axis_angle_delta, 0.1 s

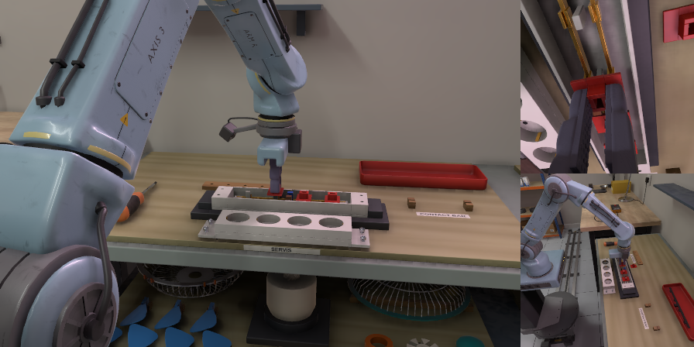R 586 -130 70, 0 0 -100, 100 0 0, 11. Base. Camera -241 -236 367, 94 15 -32, 16 -99 -1

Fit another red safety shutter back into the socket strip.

position: 0.0 0.0 -0.5; gripper: 0.0
